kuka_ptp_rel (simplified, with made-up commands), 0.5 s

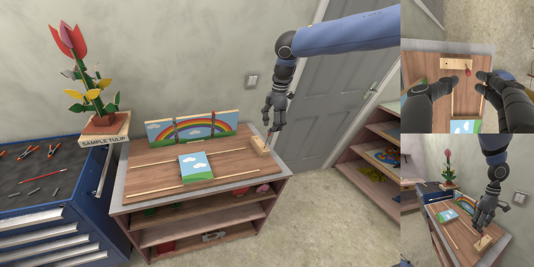R joints 130 49 -138 103 -72 23 -49, 729 -450 212, -7 -1 -100, -99 -8 7, 35, tips 0 -29 176, 15 28 178, -15 28 178. Torso joints 679. Base. Head -9 39. Camera 141 -20 688, 77 -12 -63, -15 -99 0

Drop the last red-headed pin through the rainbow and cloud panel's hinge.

PTP_REL {A1 -3.85, A2 1.48, A3 3.06, A4 0.23, A5 -0.65, A6 -2.90, A7 0.19}
GRIP(35.0)
SET_torso({t1 -1.0})
